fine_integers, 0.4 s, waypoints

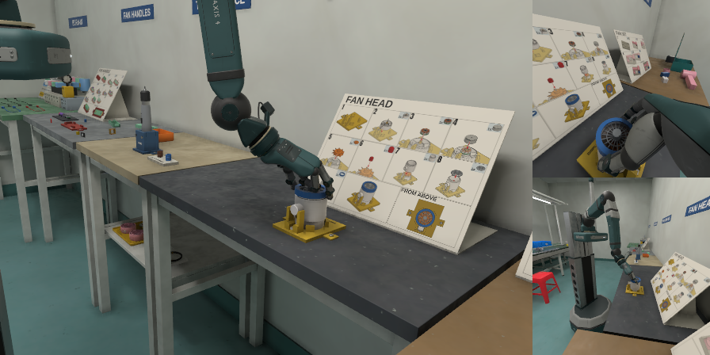R 630 -102 87, 43 37 -82, 62 -78 -2, 48, tips 16 3 125, 16 88 125, 6 44 63. Base. Camera 321 -860 343, 26 93 -27, 97 -26 4
62989,-10165,8702,-26522,-9155,-8195,4803,1619,330,12466,1551,8828,12533,645,4438,6294,0,0,0

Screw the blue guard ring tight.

63263,-9891,9037,-24576,-18992,-328,5143,1592,157,12467,1555,9287,12536,645,4287,6959,0,0,-2
